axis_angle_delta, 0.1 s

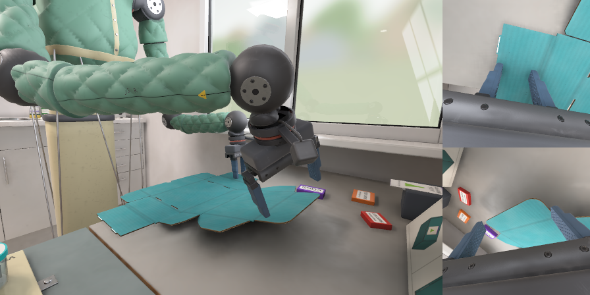R 915 10 864, 6 49 -87, -43 -78 -46, 110. L 582 325 756, 13 0 -99, 1 -100 0, 44. Base. Camera 1059 -353 1004, -64 75 -17, 76 65 2

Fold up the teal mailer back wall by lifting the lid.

right position: 0.1 -0.3 -2.0; rotation: -0.05 0.06 -1.00 1.0
left position: 0.0 -0.1 -0.8; rotation: -0.76 -0.65 -0.03 0.2
base: 0.0 0.0 0.0
